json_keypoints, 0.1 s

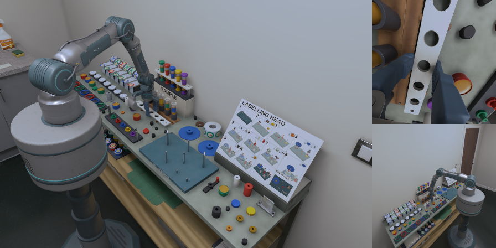R 587 167 879, 0 0 -100, -100 5 0, 43. Base. Camera -286 -1028 1902, 57 56 -60, 71 -70 2
{"arm": {"points": [586.3, 166.9, 998.6, 618.2, 164.9, 878.7, 555.1, 168.1, 878.5]}, "base": [0.0, 0.0, 0.000]}

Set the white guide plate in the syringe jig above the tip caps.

{"arm": {"points": [586.7, 167.0, 998.9, 598.5, 165.9, 878.9, 575.3, 167.1, 878.9]}, "base": [0.0, -0.2, 0.000]}
